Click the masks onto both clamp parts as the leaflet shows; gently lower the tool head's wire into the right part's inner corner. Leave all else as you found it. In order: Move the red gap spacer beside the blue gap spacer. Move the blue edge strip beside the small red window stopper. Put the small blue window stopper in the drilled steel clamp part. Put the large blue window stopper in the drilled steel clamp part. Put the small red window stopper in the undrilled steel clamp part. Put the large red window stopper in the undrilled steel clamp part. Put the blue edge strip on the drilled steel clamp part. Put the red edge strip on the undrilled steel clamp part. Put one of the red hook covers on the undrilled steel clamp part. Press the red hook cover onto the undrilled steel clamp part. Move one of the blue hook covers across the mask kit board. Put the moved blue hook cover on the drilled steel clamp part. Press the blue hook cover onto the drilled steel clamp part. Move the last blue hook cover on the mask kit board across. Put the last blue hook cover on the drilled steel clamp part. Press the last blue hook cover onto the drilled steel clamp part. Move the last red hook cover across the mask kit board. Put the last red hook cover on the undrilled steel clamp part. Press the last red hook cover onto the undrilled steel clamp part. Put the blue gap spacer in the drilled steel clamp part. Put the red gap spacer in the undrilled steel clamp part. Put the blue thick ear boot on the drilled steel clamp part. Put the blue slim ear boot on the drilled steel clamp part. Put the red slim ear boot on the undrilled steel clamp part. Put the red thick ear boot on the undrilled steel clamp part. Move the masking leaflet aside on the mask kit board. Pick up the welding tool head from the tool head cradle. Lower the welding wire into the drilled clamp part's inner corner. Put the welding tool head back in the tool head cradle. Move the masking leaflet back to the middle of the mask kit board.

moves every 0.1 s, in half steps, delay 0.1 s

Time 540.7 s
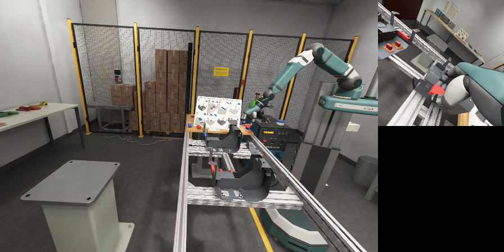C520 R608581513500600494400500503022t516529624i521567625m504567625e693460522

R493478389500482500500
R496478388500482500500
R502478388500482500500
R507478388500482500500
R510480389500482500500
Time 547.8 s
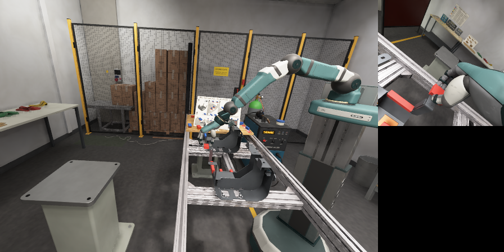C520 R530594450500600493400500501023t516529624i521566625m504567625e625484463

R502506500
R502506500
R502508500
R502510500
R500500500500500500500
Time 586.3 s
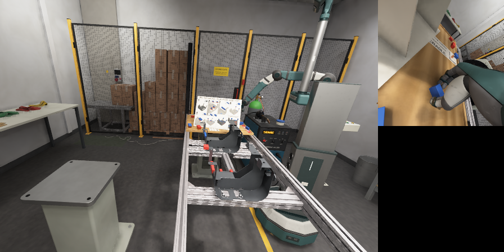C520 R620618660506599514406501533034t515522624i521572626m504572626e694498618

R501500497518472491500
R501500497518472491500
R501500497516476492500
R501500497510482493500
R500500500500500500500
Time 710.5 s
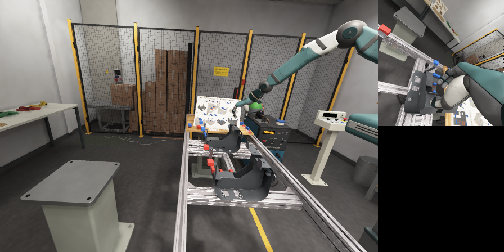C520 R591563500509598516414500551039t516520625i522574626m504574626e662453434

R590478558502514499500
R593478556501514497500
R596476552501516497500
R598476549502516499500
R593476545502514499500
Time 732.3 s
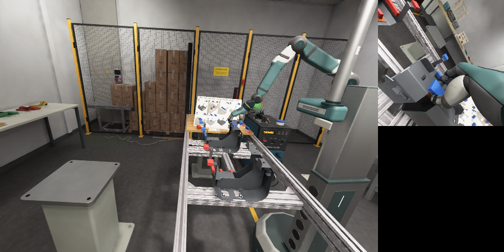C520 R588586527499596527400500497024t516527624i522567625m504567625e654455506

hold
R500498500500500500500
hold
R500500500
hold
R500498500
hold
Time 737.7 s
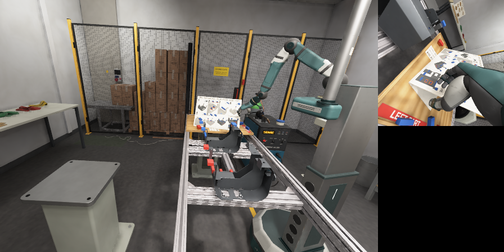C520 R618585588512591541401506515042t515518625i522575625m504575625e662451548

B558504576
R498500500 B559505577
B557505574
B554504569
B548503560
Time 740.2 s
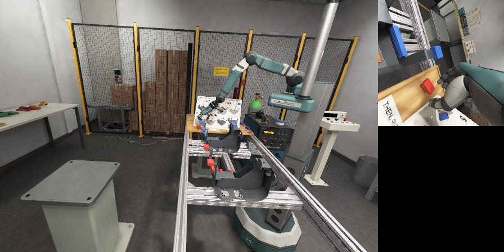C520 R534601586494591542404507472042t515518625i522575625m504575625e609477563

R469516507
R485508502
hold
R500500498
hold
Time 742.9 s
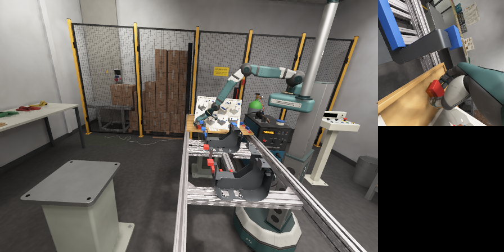C520 R529616587494593537402501480036t515521625i521572626m504572625e606491564

R499498506478526498500
R499498506478526498500
R499498504480526499500
R499498504479526501500
R499498504479528501500
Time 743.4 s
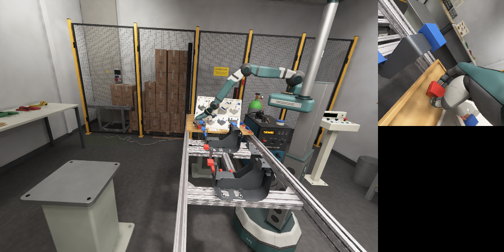C520 R528615588501598521400500502035t515522624i521572626m504572625e606491566

R501500504481528501500
R501500504481526503500
R501500504483526504500
R501500504482528506500
R501500504482528506500
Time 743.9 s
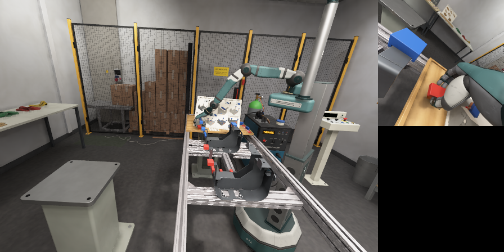C520 R528616588500600500404500530036t515522624i521572626m504572625e607492567

R501498504482528506500
R501498502482528506500
R503500503482528508500m501499500
R503500503482528508500
R501500502482526506500
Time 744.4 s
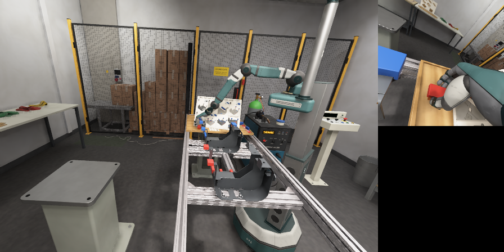C520 R529615588491598484415501553036t515521624i521572626m505572625e607491569

R501500502484524506500
R501500502486522505500
R501500502493510502500m499499500
R500500500505492497500t500501500
R500500498514480495500
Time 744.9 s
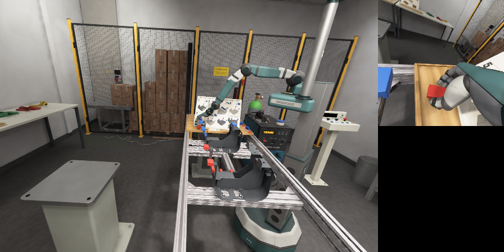C520 R529615588486596476423504564036t515521624i521572626m504572625e607491569

R499500498516476494500
R499500498516476494500m500501500
R499500498516476496500m500501500
R499500498516476496500
R499500498516476494500
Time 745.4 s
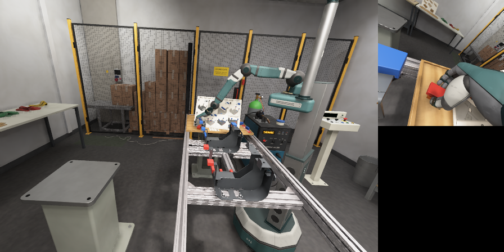C520 R529616588495599489411500546035t515522624i521572626m504572625e607492568

R500500498512482495500
hold
R500500500502498500500
hold
hold
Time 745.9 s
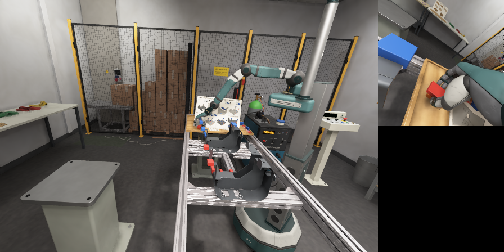C520 R529616588498600496407500536035t515522624i521572626m504572625e607492568

Rt500505500i500493500m500495500
hold
Rt500505500i500493500m500495500
Rt500499500i500498500m500495500
Rt500504499i500495498m500499499
Rt501512497i500491497m500497498
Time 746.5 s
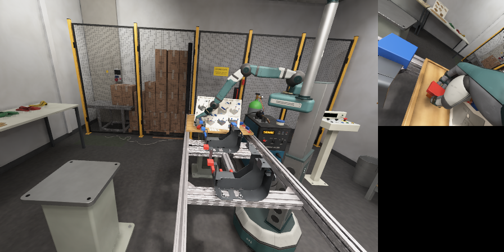C520 R528616588498600496407500536028t515525625i521567626m504567626e607492568

Rt501520495i500487496m500496498
Rt502521494i500487496m500495498
R500486500
R500462500m500494498
R500432500i499486496
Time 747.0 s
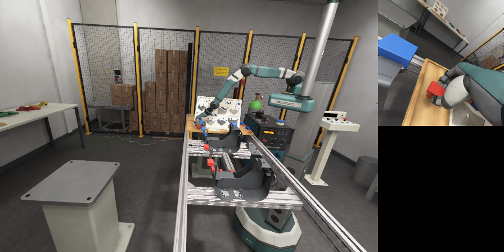C520 R529615588498600496407500536025t515526624i522565625m504567625e607491568

R500406500
R500396492
R497398479500496500500
R495416453500492498500
R491442423499488498500
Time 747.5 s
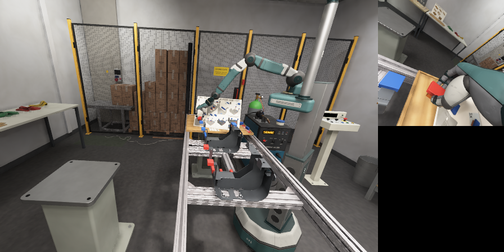C520 R528592586498600496406499535025t515526624i522565626m504567625e611472565

R490464402499484498500
R487478396500482500500
R490484392500482500500
R495486391500482500500
R499486390500482500500
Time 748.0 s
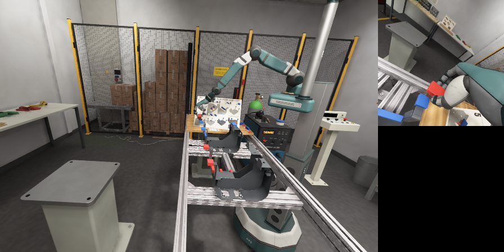C520 R525582559499600495402500519025t515526624i522565626m504567625e612463551

R503486391500482500500
R507486392500482500500
R511486391500482500500
R513486392498482500500
R517484391498482500500
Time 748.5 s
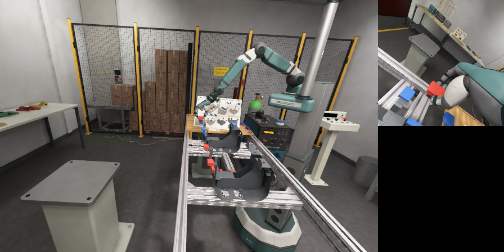C520 R527579531500600495400500502025t515526624i522565626m504567625e614459538

R521484392500482500500
R527486393500482500500
R530486396500482500500
R533484395500482500500
R536486398500482500500
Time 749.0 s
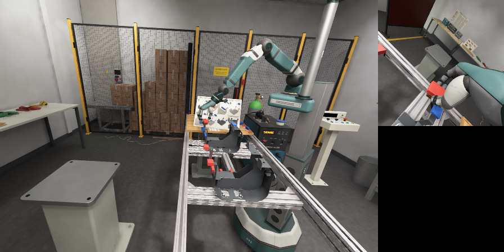C520 R533575503501600495401500485025t515526624i522565626m504567625e618456525

R540486399500482500500
R542484399498482500500
R548484401498482500500
R553486404500480500500
R555486407500480500500
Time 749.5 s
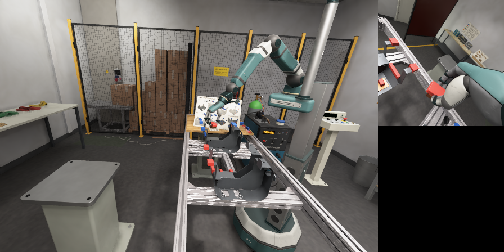C520 R544572477502600495405500468025t515526624i522565626m504567625e624453514

R557484407498482500500
R560484408498482500500
R566486411500480500500
R569486414500480500500
R571484417500482500500
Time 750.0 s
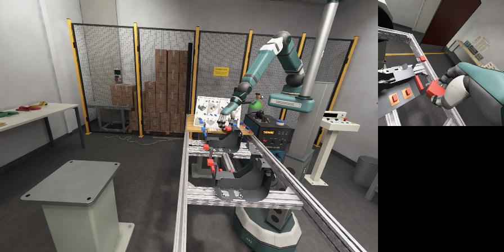C520 R560568453502600495413500451025t515526624i522565626m504567625e632450504

R573484417499482498500
R568486427500484498500
R557488438500486500500
R539492458500490500500
R519496480t503520494m501494498
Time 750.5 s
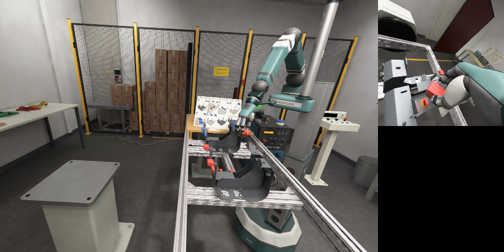C520 R576565434504600496421500439025t515526624i522565626m504567625e639448497

R508498494
hold
hold
B498500498
B493500494
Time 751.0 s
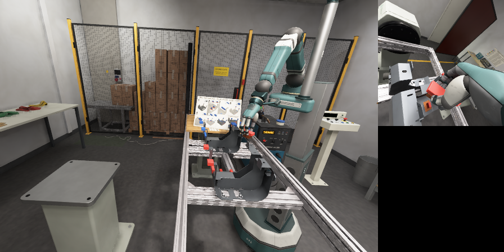C520 R577565433504600496422500438025t516526624i522565626m505567625e639448497

B485500489
B476500486
B468500484
B460500481
R500498500 B453500475
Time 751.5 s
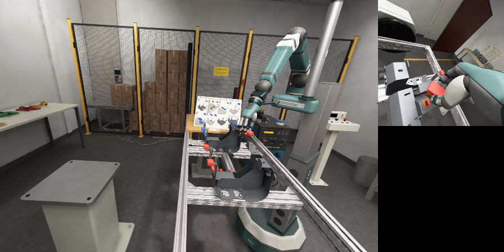C520 R577565434504600495417500445025t516526624i522565626m505567625e645448491

B447500468
R500498500 B442500462
B437501457
B434501452
B431501449
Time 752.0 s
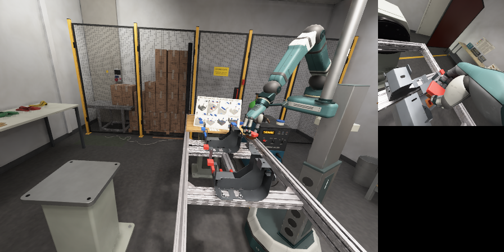C520 R581565429503600495409500458025t516526624i522565626m505567625e658448474

B430502446
B430502443
B430502444
R500500502 B430502445
B433502446
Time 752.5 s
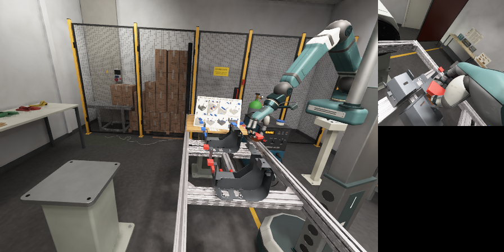C520 R585565423502600494403500477025t516526624i522565626m505567625e670448452

B437502448
B441502451
B446502456
R500498500 B453501462
B460501468
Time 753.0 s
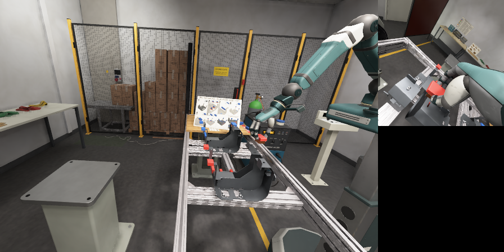C520 R587565419501600494400500495025t516526624i522565626m505567625e675448433

B466501473
B474500479
R500498500 B483500487
B491500492
R501498502
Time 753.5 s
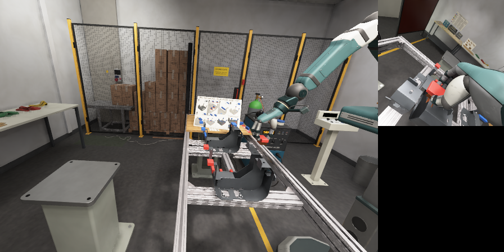C520 R588565416500600494400500502025t516526624i522565626m505567625e677448426

Rt504520494i498485495
hold
hold
R502502499t502520494i500486496m500496499
R500518500
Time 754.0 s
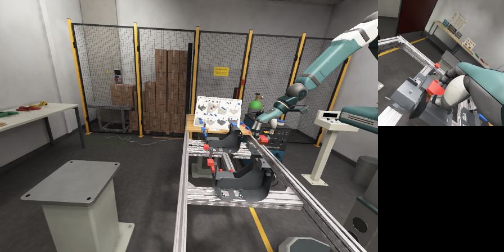C520 R588565416500600494400500503024t518526624i520566626m504566625e677448426

R498536501502498499500
R497548499503496501500
R499550498503496501500
R499542498
R500528500501498502500t500519494i499485495
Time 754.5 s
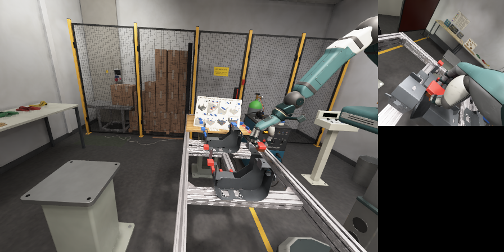C520 R587574416501600495400501501025t517526624i521566626m504566625e672454425

R500512500
hold
hold
hold
R503500501
R503506501502498499500
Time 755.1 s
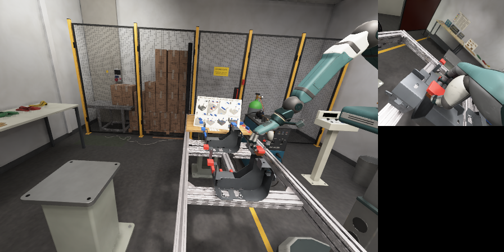C520 R587578416500600496400500500025t516526624i520566626m504566625e670457425

R503510501503496501500
R501510502
R501508502
R500506500
R500506500
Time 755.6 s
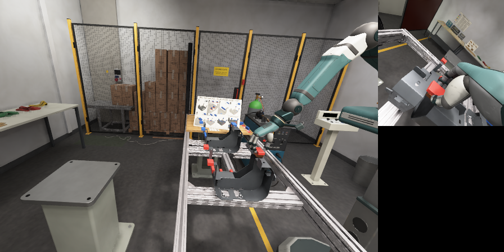C520 R587581416500600497400500498025t516526624i520566626m504566625e669458425

R502504499
R503504501
R501506502
R500508500
R500508500t500519494m500495498
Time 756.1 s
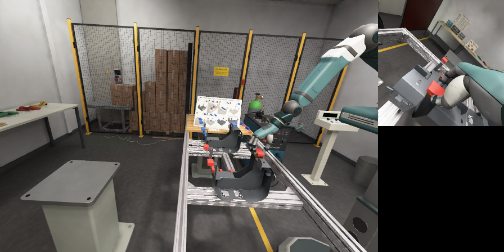C520 R587583417500600497400500498025t516526624i520566626m504566625e668460425

R502508499
R502506499
R502506499
R501506502
R501504502
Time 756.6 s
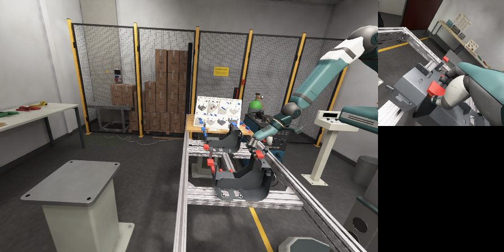C520 R587585416500600497400500498025t515526624i520565626m504566625e668461425

R500504500
R500504500
R502504499
R502506499
hold
